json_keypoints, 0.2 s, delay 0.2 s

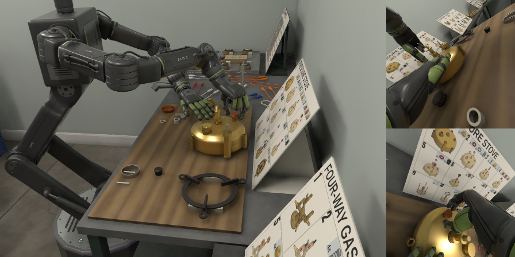R 616 -267 113, -1 0 -100, 88 -48 -1, 32, tips 15 23 124, 24 70 125, 6 70 125, -10 40 64, -21 39 57. L 474 -170 31, 18 -34 -93, -42 83 -38, 30, tips 55 -104 74, 27 -144 96, 4 -154 101, -18 -145 97, -40 -123 85. Base. Camera 492 -1297 601, -2 89 -46, 100 -1 -5
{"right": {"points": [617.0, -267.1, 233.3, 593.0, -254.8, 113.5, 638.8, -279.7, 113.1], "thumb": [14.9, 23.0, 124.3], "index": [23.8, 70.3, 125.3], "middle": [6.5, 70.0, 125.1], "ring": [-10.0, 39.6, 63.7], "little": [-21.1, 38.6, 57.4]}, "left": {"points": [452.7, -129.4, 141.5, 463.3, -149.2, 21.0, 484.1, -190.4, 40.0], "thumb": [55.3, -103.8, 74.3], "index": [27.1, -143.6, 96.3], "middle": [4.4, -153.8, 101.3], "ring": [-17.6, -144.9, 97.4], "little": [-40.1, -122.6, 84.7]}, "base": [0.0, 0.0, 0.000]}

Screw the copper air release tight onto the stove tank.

{"right": {"points": [617.3, -267.4, 232.7, 592.0, -274.2, 112.7, 642.5, -260.9, 112.7], "thumb": [15.1, 22.9, 124.3], "index": [23.8, 69.6, 125.3], "ring": [-10.0, 39.9, 66.5], "little": [-21.1, 38.6, 59.5]}, "left": {"points": [455.1, -133.2, 128.3, 463.6, -151.1, 8.7, 478.9, -180.7, 19.3], "thumb": [55.0, -104.2, 74.4], "index": [27.2, -143.5, 96.4], "middle": [5.0, -125.8, 123.3], "ring": [-17.5, -142.8, 100.1], "little": [-40.1, -122.6, 84.6]}, "base": [0.0, -0.1, 0.000]}
